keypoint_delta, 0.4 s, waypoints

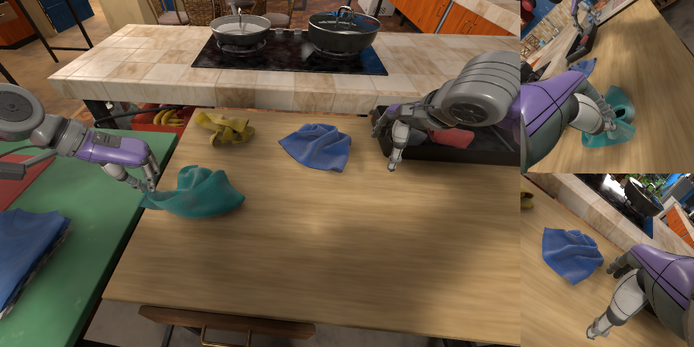R 276 344 378, 0 100 0, 6 0 100, 90, tips 15 -6 124, 21 99 126, 4 99 125, -13 100 122. L -236 374 294, 7 100 2, -96 8 -27, 0, tips 15 -40 125, 21 -55 127, 5 -46 124, -13 -47 122. Base. Head 0 49. Camera 1306, 0 75 66, 100 0 0

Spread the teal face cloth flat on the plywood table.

R500500500500500505500500496t500500500i500500500m500501500r500500500 L527444503501500500501500499t502474489i498517493m500503498r500500500 B500500500 E500500
